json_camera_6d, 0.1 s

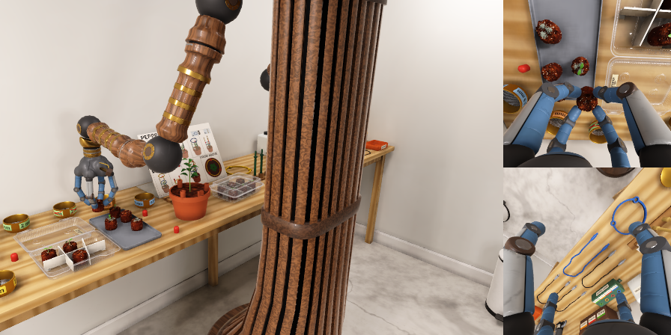R 449 -218 2028, -3 94 33, -68 -26 68, 195, tips 0 -110 179, 109 0 179, 0 109 179, -109 0 179. L -577 125 1414, -4 94 33, 7 33 -94, 39, tips 0 29 179, 29 0 179, 0 -30 179, -29 -1 179. Base. Camera 702, 3 -94 -33
{"right": {"position": [0.449, -0.218, 2.028], "rotation": [-0.730, 0.205, -0.652, -0.683, -0.264, 0.681], "gripper": 0.195, "thumb": [0.000, -0.110, 0.179], "index": [0.109, 0.000, 0.179], "middle": [0.000, 0.109, 0.179], "ring": [-0.109, 0.000, 0.179]}, "left": {"position": [-0.577, 0.125, 1.414], "rotation": [0.997, 0.015, 0.074, 0.065, 0.329, -0.942], "gripper": 0.039, "thumb": [0.000, 0.029, 0.179], "index": [0.029, 0.000, 0.179], "middle": [0.000, -0.030, 0.179], "ring": [-0.029, -0.001, 0.179]}, "base": [0.000, 0.000, 0.000]}

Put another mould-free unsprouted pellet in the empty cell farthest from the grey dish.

{"right": {"position": [0.449, -0.218, 2.028], "rotation": [-0.730, 0.205, -0.652, -0.683, -0.264, 0.681], "gripper": 0.195, "thumb": [0.000, -0.110, 0.179], "index": [0.109, 0.000, 0.179], "middle": [0.000, 0.109, 0.179], "ring": [-0.109, 0.000, 0.179]}, "left": {"position": [-0.578, 0.139, 1.366], "rotation": [0.997, 0.012, 0.071, 0.063, 0.326, -0.943], "gripper": 0.025, "thumb": [0.000, 0.024, 0.177], "index": [0.025, 0.000, 0.177], "middle": [-0.001, -0.023, 0.177], "ring": [-0.022, -0.001, 0.176]}, "base": [0.000, 0.000, 0.000]}
